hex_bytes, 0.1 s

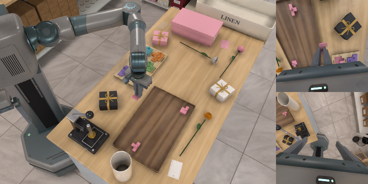R -453 740 363, 0 100 0, -89 0 -45, 128. L 1 1012 693, 0 100 0, -82 0 57, 12. Base. Camera 1142, 0 82 57, 100 0 0

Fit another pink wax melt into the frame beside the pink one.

800800800800800800000700894801800800800F2A800800800
